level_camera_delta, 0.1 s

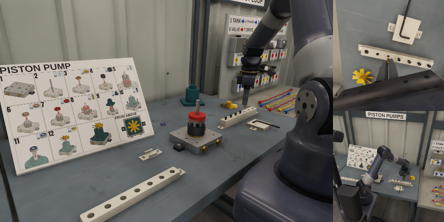R 346 276 886, -1 100 0, -32 0 -95, 6. Base. Camera 352, 0 34 94, 100 -1 0

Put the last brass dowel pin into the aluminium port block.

R496470496500499500494 B500500500
